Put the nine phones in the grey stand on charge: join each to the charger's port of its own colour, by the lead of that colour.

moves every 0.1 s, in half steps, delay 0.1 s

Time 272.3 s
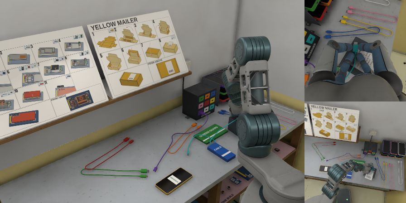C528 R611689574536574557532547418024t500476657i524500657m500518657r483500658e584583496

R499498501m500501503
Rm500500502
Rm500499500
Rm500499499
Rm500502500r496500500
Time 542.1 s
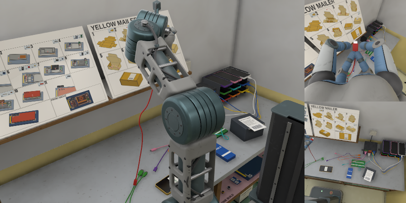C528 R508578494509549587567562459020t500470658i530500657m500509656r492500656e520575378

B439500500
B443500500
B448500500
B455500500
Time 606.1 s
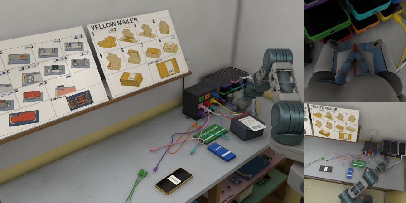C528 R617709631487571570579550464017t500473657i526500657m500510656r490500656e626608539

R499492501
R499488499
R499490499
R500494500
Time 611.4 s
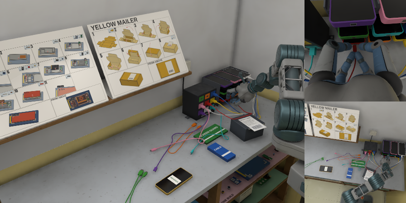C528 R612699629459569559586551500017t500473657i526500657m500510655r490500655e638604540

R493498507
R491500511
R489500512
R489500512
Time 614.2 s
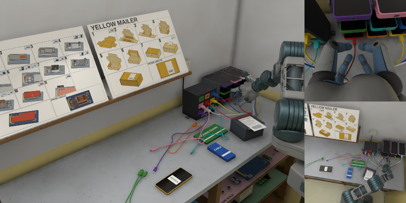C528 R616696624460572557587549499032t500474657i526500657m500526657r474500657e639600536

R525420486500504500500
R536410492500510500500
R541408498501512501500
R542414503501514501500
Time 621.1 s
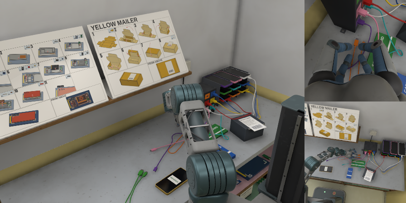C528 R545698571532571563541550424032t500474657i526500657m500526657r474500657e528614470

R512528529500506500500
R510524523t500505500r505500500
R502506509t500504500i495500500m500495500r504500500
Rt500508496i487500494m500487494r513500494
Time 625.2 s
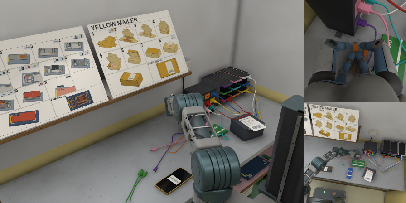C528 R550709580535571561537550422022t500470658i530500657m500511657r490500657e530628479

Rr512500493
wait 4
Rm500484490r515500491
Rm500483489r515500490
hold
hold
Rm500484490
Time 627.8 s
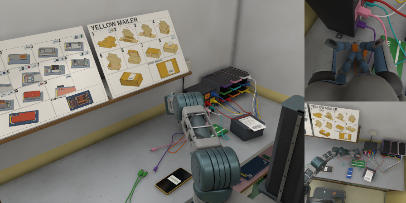C528 R550707580535571561537550421022t500470658i530500657m500511656r490500656e530626479

R501510501
hold
hold
hold
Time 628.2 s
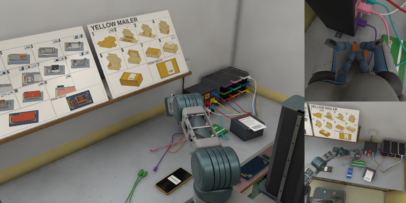C528 R550709581535571561537550422022t500470658i530500657m500511656r490500656e531628479

hold
hold
hold
Rm500483489r516500490
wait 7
R500496500
R500492500
R500490500
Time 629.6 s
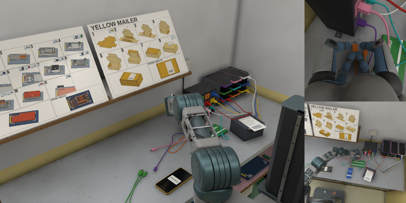C528 R550709581535571561537550422022t500470658i530500657m500511656r490500656e531628479

R500488500
R500490500
R500492500
hold
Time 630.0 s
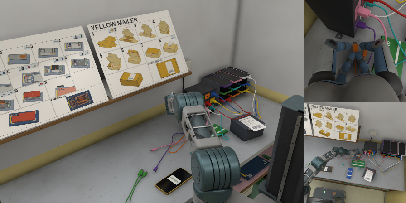C528 R550707581535571561537550422022t500470658i530500657m500511656r490500656e531626479

hold
hold
R499486493500492500500
R500470482501484499500
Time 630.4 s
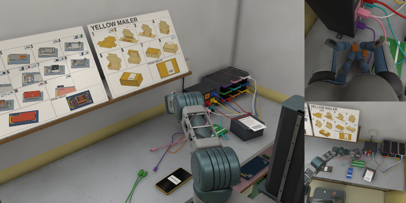C528 R550706580534571561537550422022t500470658i530500657m500511656r490500656e531626479

R499458472503478500500
R496456466503476500500
R497454463501472499500
R497454460501468499500
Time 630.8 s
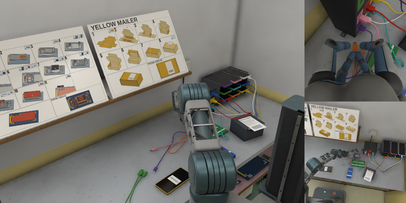C528 R549697575524569568550551430022t500470658i530500657m500511656r490500656e533614472

R500454460503468500500
R498456462503468500500
R497456463501466501500
R497458463501466501500
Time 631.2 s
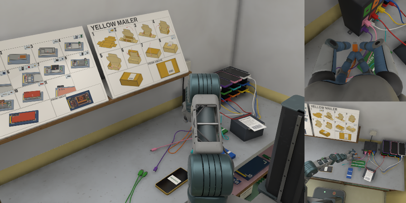C528 R548688566508568573565552445022t500470658i530500657m500511656r490500656e539601462

R498462464501466501500
R494468466501466501500
R493470468500466500500
R493472468500466500500
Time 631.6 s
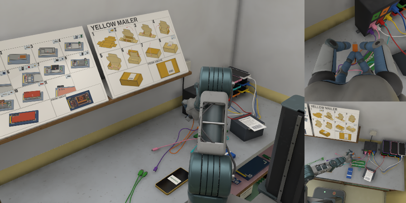C528 R546680559489566574577553463022t500470658i530500657m500511656r490500656e546593454

R492474467501466501500
R494474466501466501500
R493474468501468501500
R495476473501470501500
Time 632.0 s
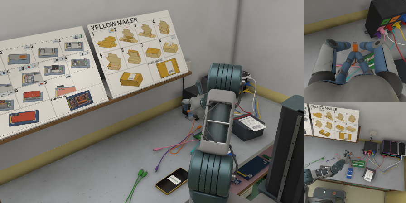C528 R544673551472565570583553484022t500470658i530500657m500511656r490500656e552589450

R497482479501474501500
R497486484501482501500
R499492493499490501500
R499498499499496501500
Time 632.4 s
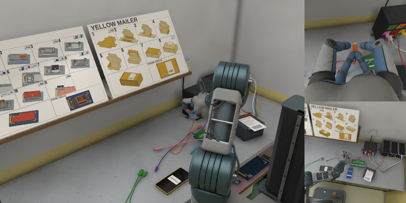C528 R543670547461564566584554497022t500470658i530500657m500511656r490500656e557588449

hold
hold
R501500499
B494500501
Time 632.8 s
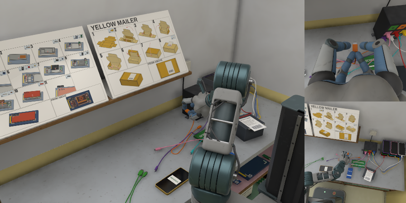C528 R543670547460564565584554498022t500470658i530500657m500511656r490500656e557588449

B482500501
B469500501
B458500501
B450500501
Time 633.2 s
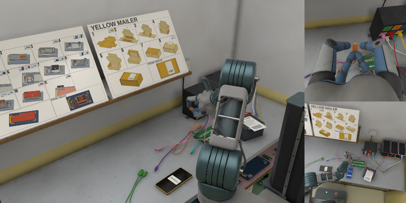C528 R550670553460564565584554498022t500470658i530500657m500511656r490500656e563588454

B443500501
B439500501
B439500501
B441500502
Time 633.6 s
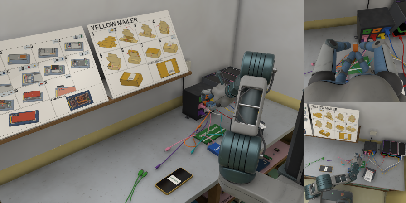C528 R569670570460564565584554498022t500470658i530500657m500511656r490500656e582588470

B446500502
B453500501
B463500501
B475500501
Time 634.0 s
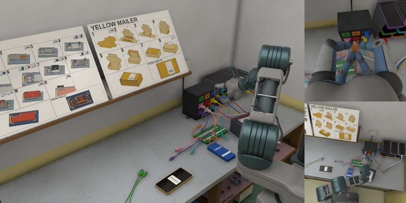C528 R586670585459564565584554499022t500470658i530500657m500511656r490500656e600588486

B488500500
hold
hold
hold
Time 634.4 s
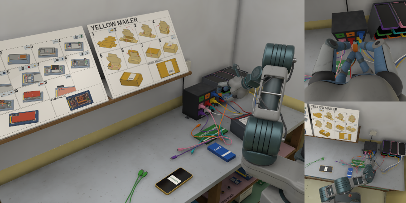C528 R589670588459564565584554499022t500470658i530500657m500511656r491500656e605588490

hold
hold
hold
hold
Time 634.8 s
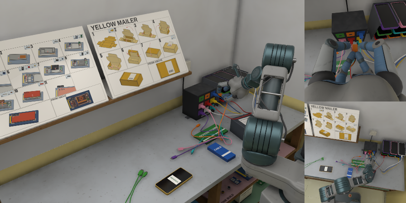C528 R589670588459564565584554499022t500470658i530500657m500511656r491500656e605588490

hold
hold
R487514509503496500500
R475530517506490500500
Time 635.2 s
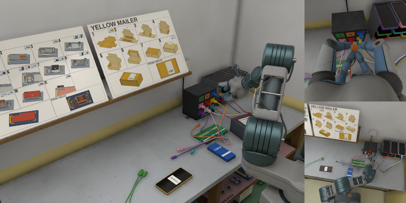C528 R588671588459564565584554500022t500470658i530500657m500511656r491500656e605589491

R470536521507490499500
R472532520507490499500
R479522513506492500500
R490512509
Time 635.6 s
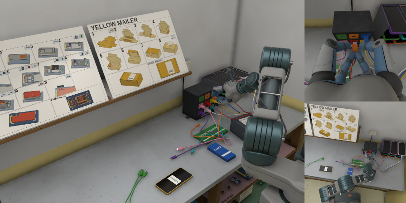C528 R583677592454561564584554508022t500470658i530500657m500511656r491500656e606593497

R497504503
hold
hold
hold
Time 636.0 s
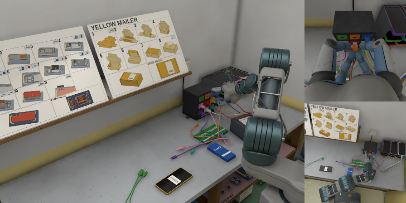C528 R582678593454561565584554509022t500470658i530500657m500511656r491500656e606594498

hold
hold
R501500501
hold
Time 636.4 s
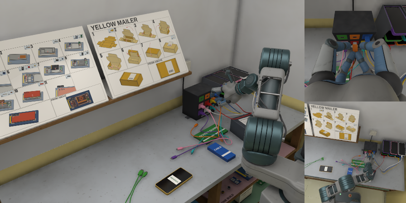C528 R582678593454561565584554509022t500470658i530500657m500511656r491500656e606594498

hold
hold
hold
R501500499
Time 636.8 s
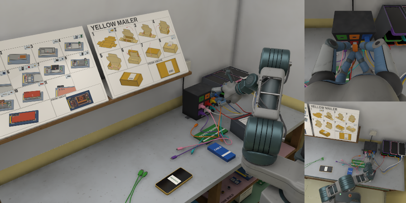C528 R582678593454561565584554509022t500470658i530500657m500511656r491500656e606594498

hold
hold
hold
hold
R495500507495498497500
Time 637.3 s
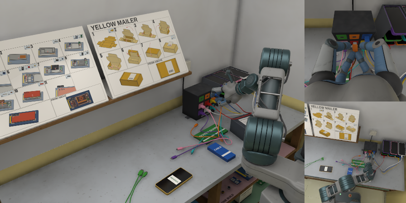C528 R582678593454561565584554509022t500470658i530500657m500511656r491500656e606594498

R489500515489494494500
R486500518488494495500
R489500518489496496500
R491500514
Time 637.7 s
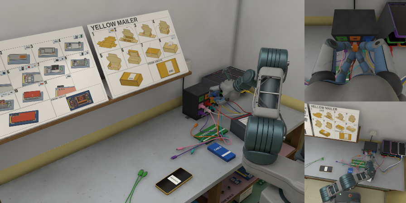C528 R580678596454567558585552508022t500470658i530500657m500511656r491500656e605595501

R489500512
R491500508501500501500
R495500507
R497500505
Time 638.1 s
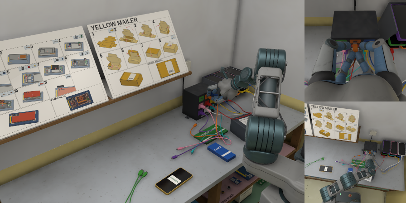C528 R578679598453568557585552508022t500470658i530500657m500511656r491500656e604596503

hold
hold
R499500501
hold
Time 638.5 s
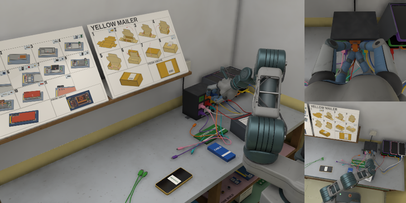C528 R578679598453567557585552508022t500470658i530500657m500511656r491500656e604596503

hold
hold
hold
hold
